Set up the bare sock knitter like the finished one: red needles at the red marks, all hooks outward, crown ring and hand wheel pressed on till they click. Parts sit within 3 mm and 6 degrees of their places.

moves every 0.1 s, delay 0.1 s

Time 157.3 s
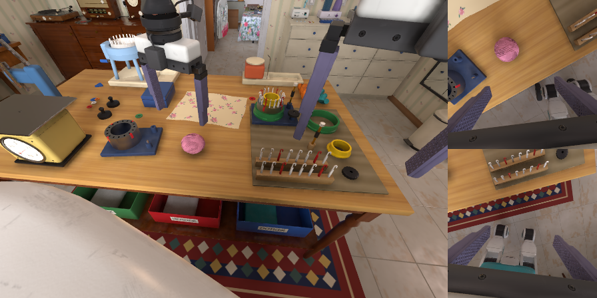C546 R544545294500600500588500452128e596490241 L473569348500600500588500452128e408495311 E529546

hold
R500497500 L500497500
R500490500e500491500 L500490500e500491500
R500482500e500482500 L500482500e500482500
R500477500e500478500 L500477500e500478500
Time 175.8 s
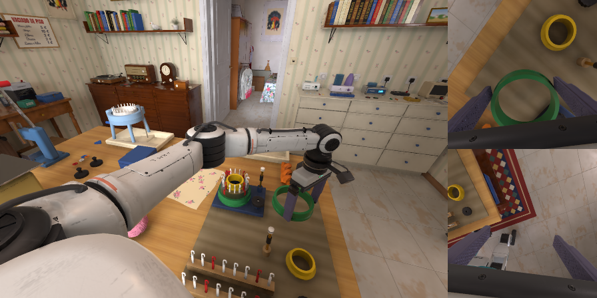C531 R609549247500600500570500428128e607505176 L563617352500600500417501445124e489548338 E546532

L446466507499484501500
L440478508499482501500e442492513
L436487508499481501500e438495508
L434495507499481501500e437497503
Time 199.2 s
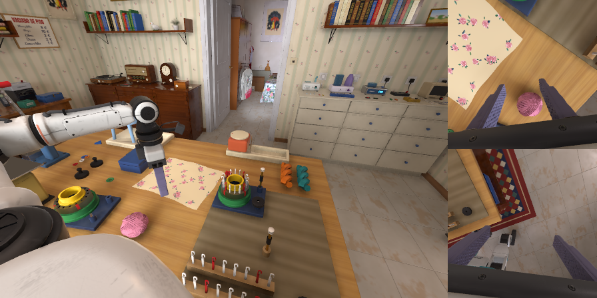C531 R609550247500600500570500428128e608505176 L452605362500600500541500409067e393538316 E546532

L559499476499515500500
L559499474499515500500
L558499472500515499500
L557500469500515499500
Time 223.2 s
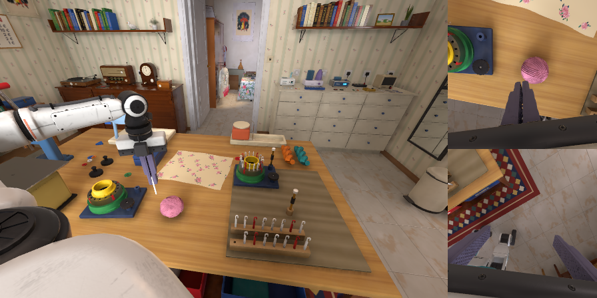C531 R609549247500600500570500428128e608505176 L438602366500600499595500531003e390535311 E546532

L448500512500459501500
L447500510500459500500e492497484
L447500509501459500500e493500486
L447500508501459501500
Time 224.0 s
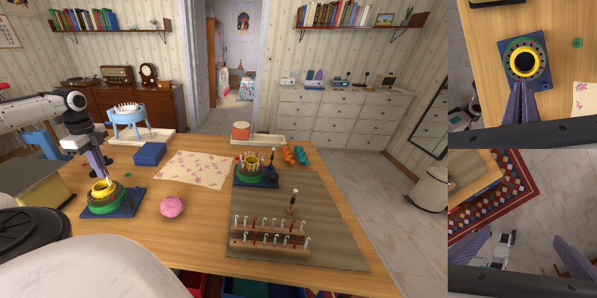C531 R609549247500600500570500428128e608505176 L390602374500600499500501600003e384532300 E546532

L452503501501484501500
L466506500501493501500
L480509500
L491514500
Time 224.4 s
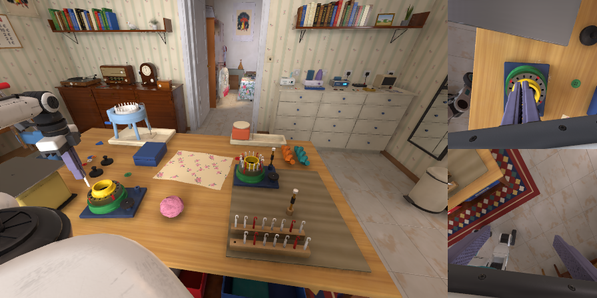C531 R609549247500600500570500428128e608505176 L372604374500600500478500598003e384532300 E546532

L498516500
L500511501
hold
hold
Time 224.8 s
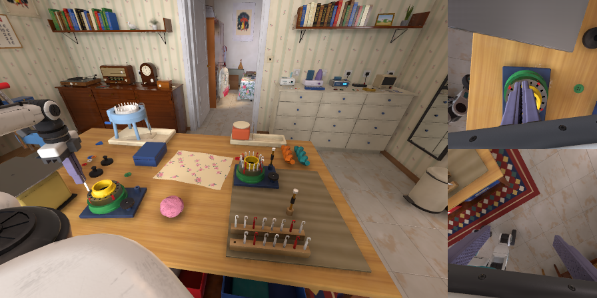C531 R609549247500600500570500428128e608505176 L371610374500600500479500598003e384533301 E546532

hold
L501500500
L502502501
L501504502
L501505502
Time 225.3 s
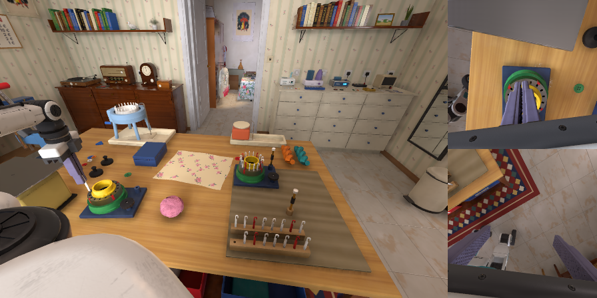C531 R609549247500600500570500428128e608505176 L371610375500600500479500598003e385533301 E546532

L501506500
L500506500
L499505500
L500505500
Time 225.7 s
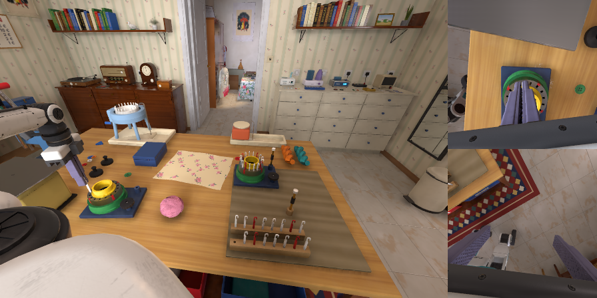C531 R609549247500600500570500428128e608505176 L371613375500600500479500598003e385534302 E546532

L500506500
L500506500
L500505500
L500505500
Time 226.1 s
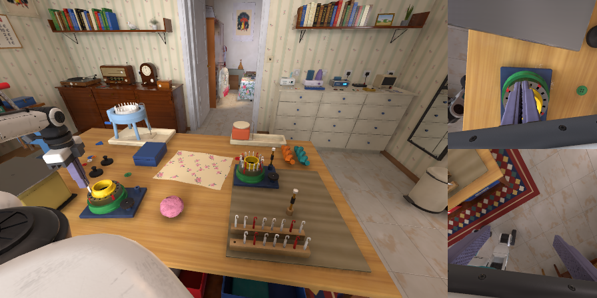C531 R609549247500600500570500428128e608505176 L371615375500600500479500598003e385534302 E546532

L500506500
L500506500
L500505500
L500505500
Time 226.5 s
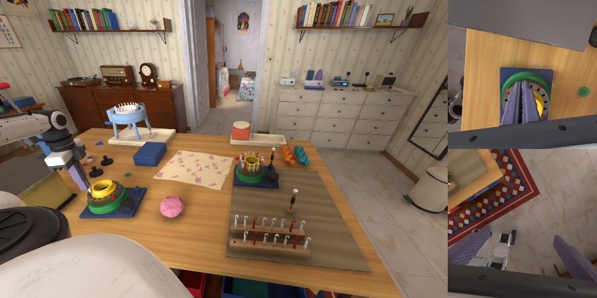C531 R609549247500600500570500428128e608505176 L371618375500600500479500598003e385535302 E546532

L500506500
L500506500
L500505500
L500505500
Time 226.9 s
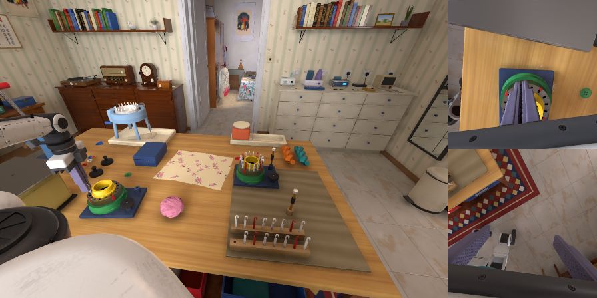C531 R609549247500600500570500428128e608505176 L371620375500600500479500598003e385536303 E546532

L500505500
hold
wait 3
L500500500500500500510
L500500500500500500505
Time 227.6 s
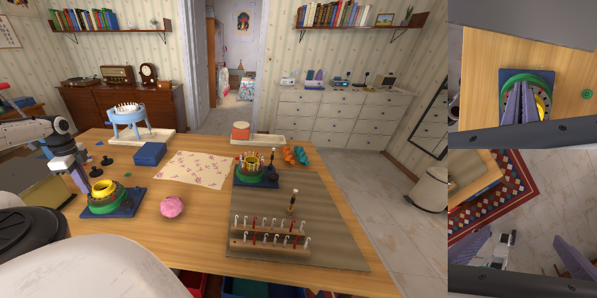C531 R609549247500600500570500428128e608505176 L371621375500600500479500598003e385536303 E546532

L500497500
L500490500
L500481500
L500474500
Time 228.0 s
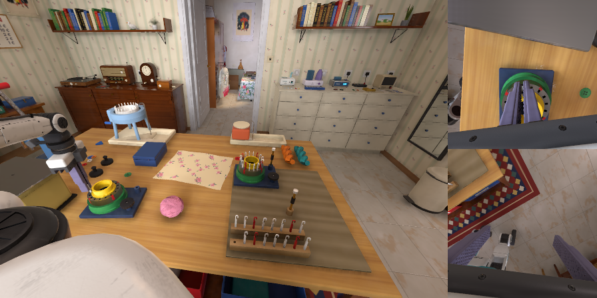C531 R609549247500600500570500428128e608505176 L371618375500600500479500598006e385535303 E546532

L506472499500501500500e497498495
L517475498500502500500e497496493
L533481497500509500516e497494492
L549485494499519500500
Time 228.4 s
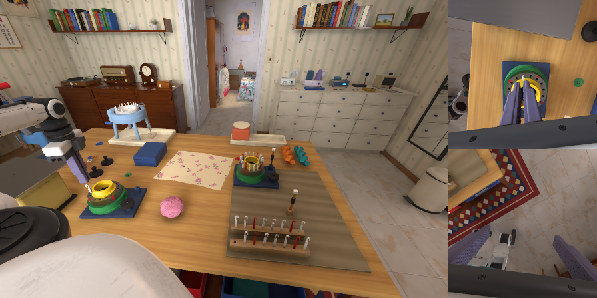C531 R609549247500600500570500428128e608505176 L376607374500600501482499598006e384533300 E546532

L557488493499528500500
L557493491499536500500
L556495490500541499500
L555497490500542499500
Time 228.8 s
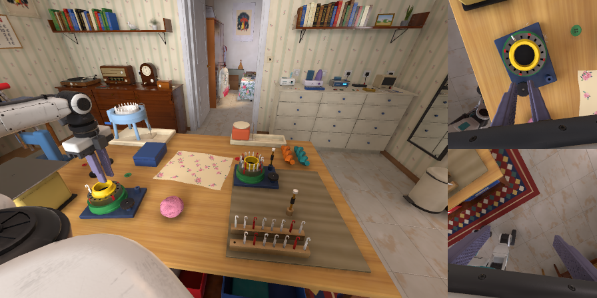C531 R609550247500600500570500428128e608505176 L401603371499600500528500596022e383532298 E546532

L555498489499542499500e504505510
L555498488499542499500e505508513
L555498488499542499500
L554499487499542499500
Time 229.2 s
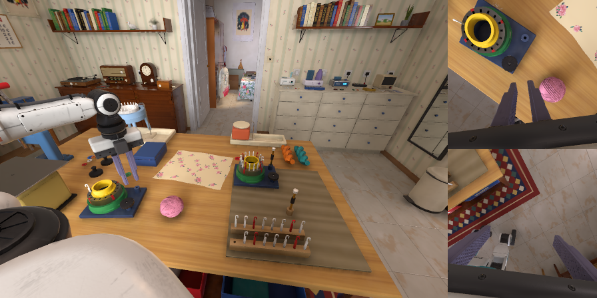C531 R609549247500600500570500428128e608505176 L425601366499600501580500560022e385533301 E546532

L554500485499542499500
L554500485500541500500
L553500484500541500500
L553501483499541499500
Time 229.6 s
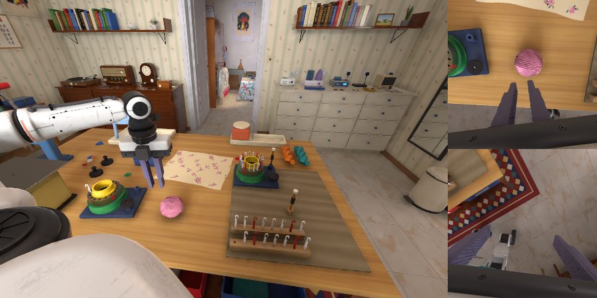C531 R609549247500600500570500428128e608505176 L449601359499600501600501500022e390535311 E546532

L553501483499541499500
L553502482500542500500
L552503481500542500500
L552504480499541499500
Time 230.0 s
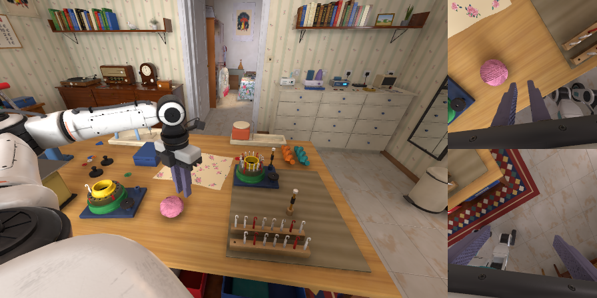C531 R609549247500600500570500428128e608505176 L472602351499600500580501440022e400539324 E546532

L551505479499541499500
L551506478500541500500e544510528
L552508477500540500500
L554511476500538499500
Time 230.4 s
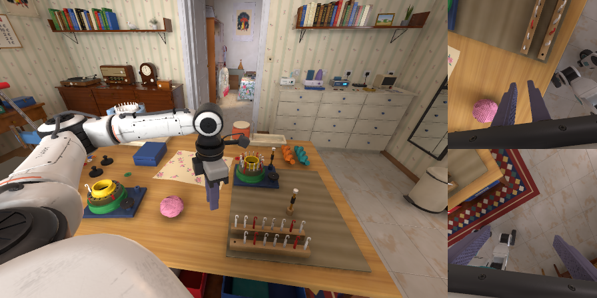C531 R609549247500600500570500428128e608505176 L495604342499600500529500404022e418544337 E546532

L551517476500529499500
L544522479500517499500
L531523484500508499500
L517521491
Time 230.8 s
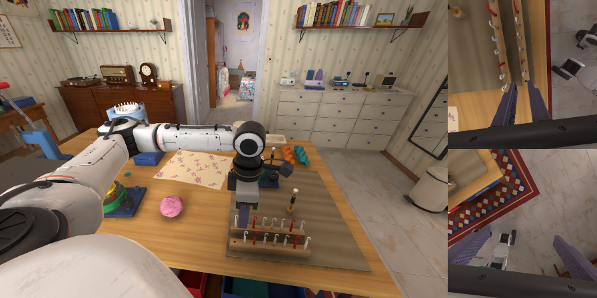C531 R609549247500600500570500428128e607505176 L515612332499600500491500400022e440549345 E546532

L507515496500500499500
L501507499
hold
hold
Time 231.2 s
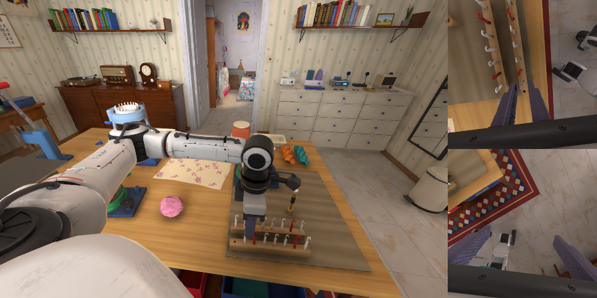C531 R609549247500600500570500428128e608505176 L518617331500600500490500401022e445553345 E546532

hold
L500511500
L500523500
L501526500
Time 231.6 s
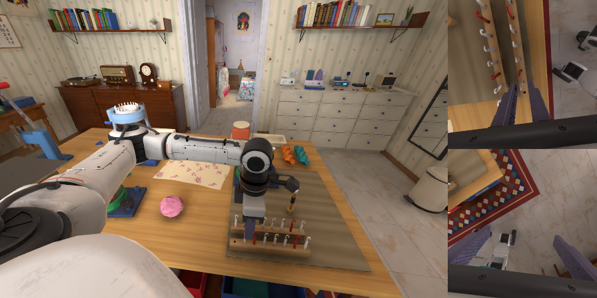C531 R609549247500600500570500428128e608505176 L518620331500600500490500400022e445553345 E546532

L501522500
L500513500
hold
hold
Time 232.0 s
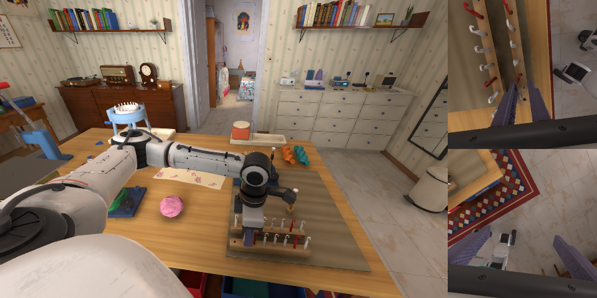C531 R609549247500600500570500428128e608505176 L518628331500600500490500400022e445557344 E546532

L500500500500500500478
hold
hold
hold
hold
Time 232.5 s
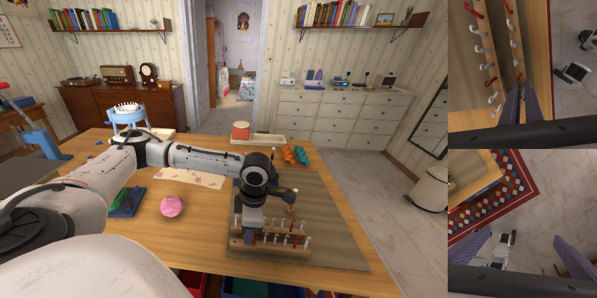C531 R609549247500600500570500428128e608505176 L518628331500600500490500400003e445557344 E546532

hold
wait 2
L500490500
L500478500
L497467502500499500500
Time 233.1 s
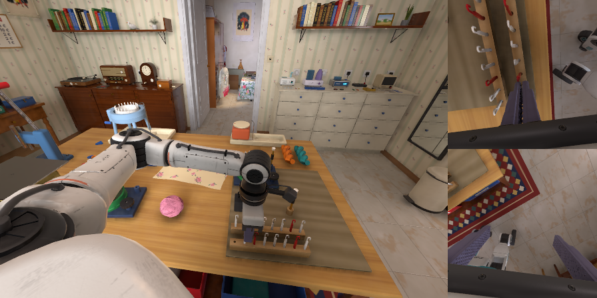C531 R609549247500600500570500428128e608505176 L518625331500600500490500400003e445556344 E546532

L492462504500497500500
L481461510500491500500
L469464516499483501500e469480496
L460471520499472501500
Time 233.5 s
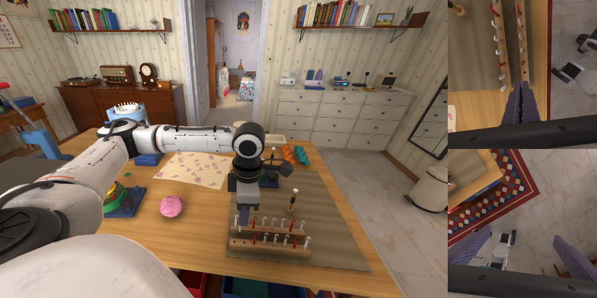C531 R609549247500600500570500428128e607505176 L512609334501600500500500400003e440550344 E546532

L455478521500464501500
L454483521500460500500
L454487520500459500500
L454490519500460501500
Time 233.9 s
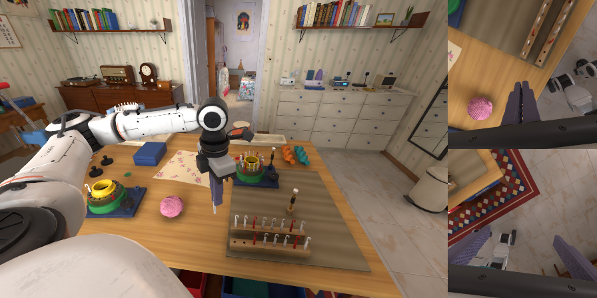C531 R609549247500600500570500428128e608505176 L495600342501600500546500411003e421544339 E546532

L453491519500460501500
L453492519500459501500
L452494517499459501500
L452495517500459500500
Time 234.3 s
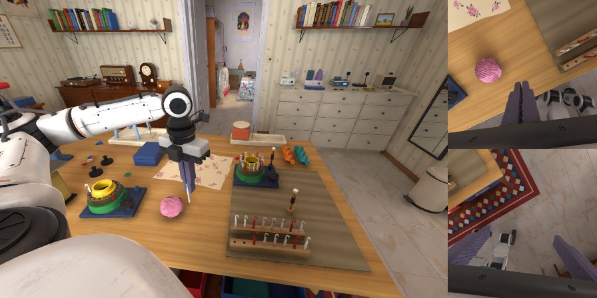C531 R609549247500600500570500428128e608505176 L472595351500600500593500462003e404540328 E546532

L452495516500459500500
L451496515500459501500e478495473
L451497514500459501500
L451498513500460501500
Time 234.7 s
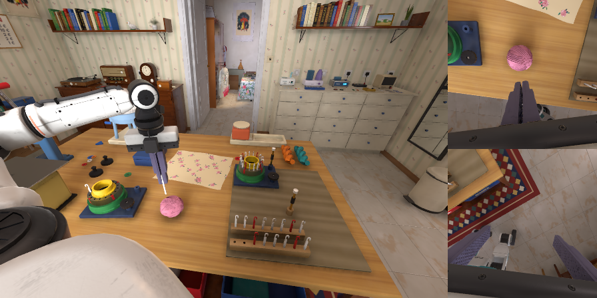C531 R609549247500600500570500428128e608505176 L451594358500600499597500524003e392536315 E546532

L450498512500460501500
L450498512501459501500
L450499511501459501500e490498480
L450499510500459500500
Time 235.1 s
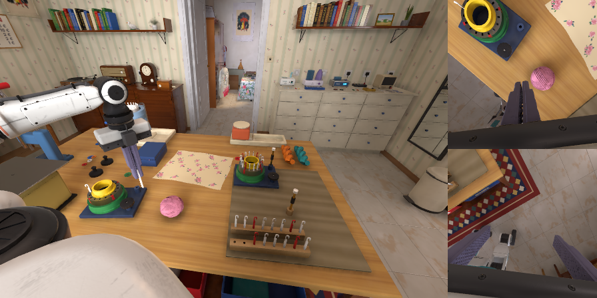C531 R609549247500600500570500428128e608505176 L429593363500600500564500577003e386534304 E546532

L450499509500459500500
L450500508500460501500
L450501507500460501500
L448502506501459501500e497498492
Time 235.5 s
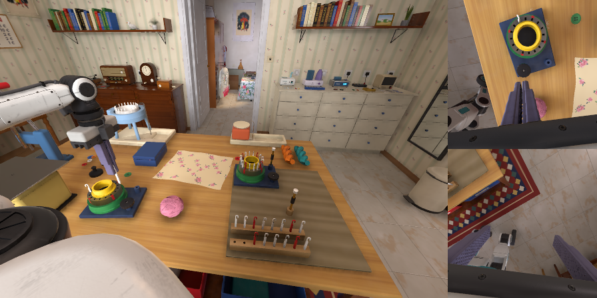C531 R609549247500600500570500428128e608505176 L406593367501600499507501600003e383532297 E546532

L447504506501460501500e498500495
L445509505500465501500e499502497
L446516504500472501500
L459526503501484501500
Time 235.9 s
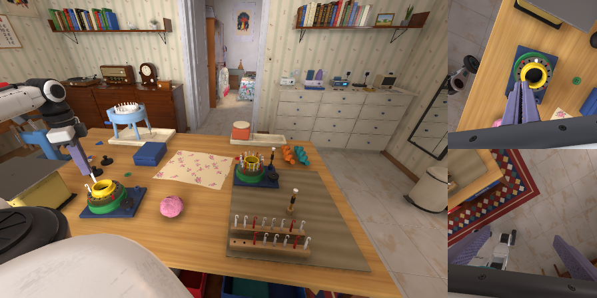C531 R609549247500600500570500428128e608505176 L383596369501600499452501588003e382532295 E546532

L476533502501494501500
L490530501
L497522501500500501500
L500511500
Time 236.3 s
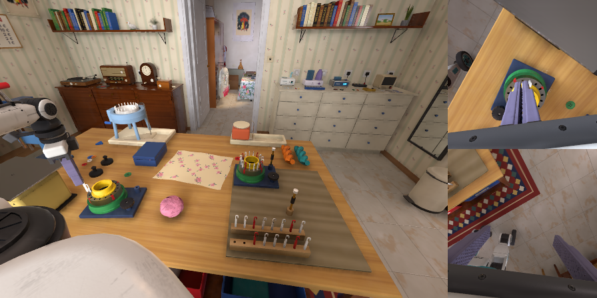C531 R609549247500600500570500428128e608505176 L373608370500600500443500582003e382534296 E546532

L501503500
hold
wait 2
L501501500
L501503500
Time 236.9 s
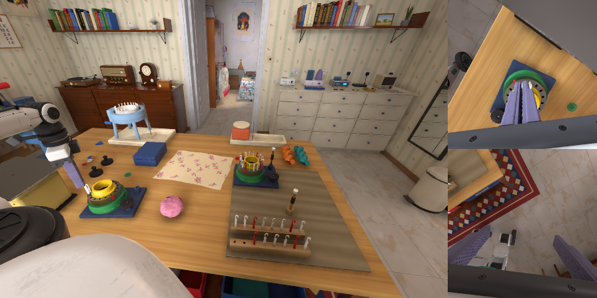C531 R609549247500600500570500428128e608505176 L373610370500600500443500582003e382535296 E546532

L501505500
L500505500
L500505500
L500505500
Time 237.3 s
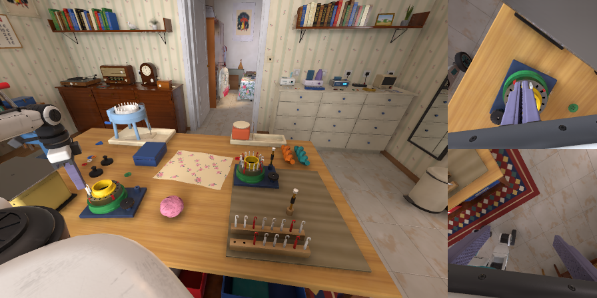C531 R609549247500600500570500428128e608505176 L373612370500600500443500582003e382535296 E546532

L500506500
L500506500
L500506500
L500505500
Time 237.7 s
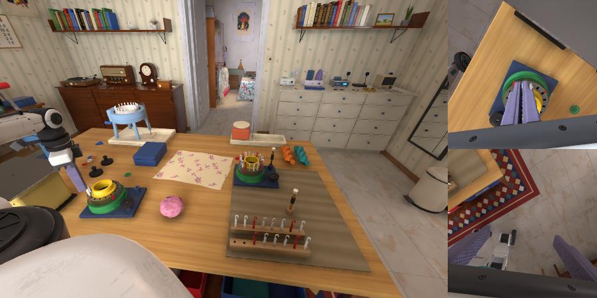C531 R609549247500600500570500428128e608505176 L373614370500600500443500582003e382536296 E546532

L500505500
L500506500
L500506500
L500505500
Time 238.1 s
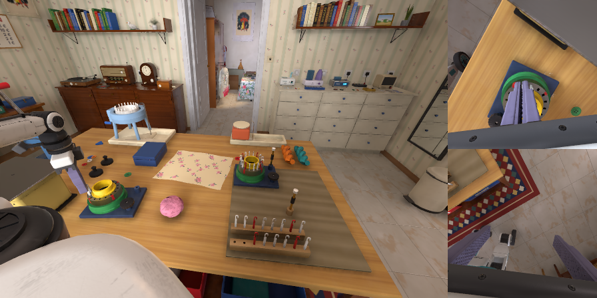C531 R609549247500600500570500428128e608505176 L373617370500600500443500582003e382536297 E546532

L500505500
L500506500
L500506500
L500505500
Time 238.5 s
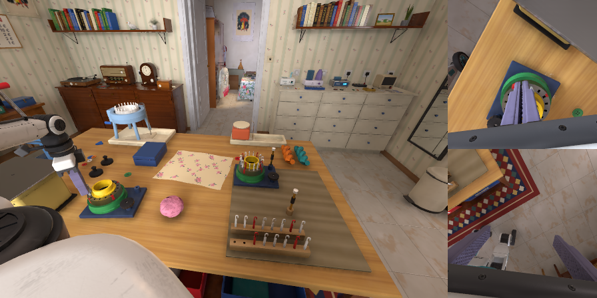C531 R609549247500600500570500428128e608505176 L373619370500600500443500582003e383537297 E546532

L500505500
L500504500
hold
hold
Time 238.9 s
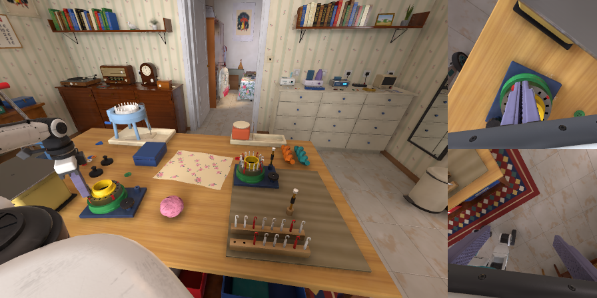C531 R609549247500600500570500428128e608505176 L373622370500600500443500582003e383537297 E546532

L500500500500500500510
L500500500500500500505
L500499500
L500492500
L500484500
L500477500
L502473500
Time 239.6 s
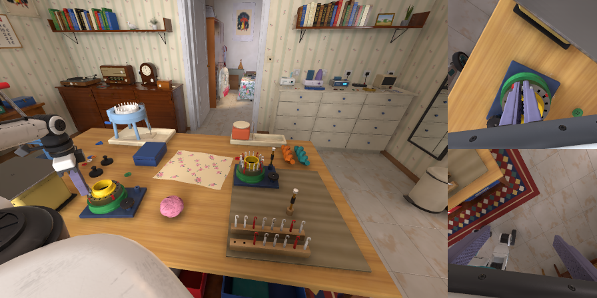C531 R609549247500600500570500428128e608505176 L373618370500600500443500582006e383536297 E546532

L513474499500502500500
L527478498500506500516e498498494
L543483496500515500500
L555487495500526499500
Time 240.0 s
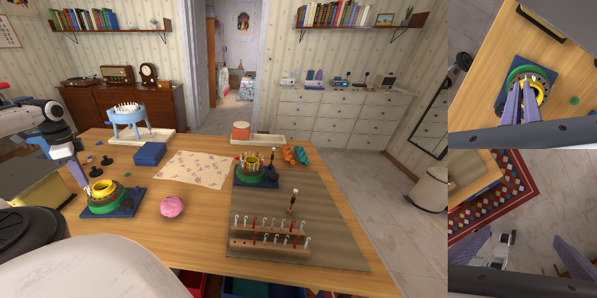C531 R609549247500600500570500428128e608505176 L379607369499600500446500584006e382534295 E546532

L557491494499535499500
L554494493499540500500
L552497493499542500500
L551498492499543499500e504506512
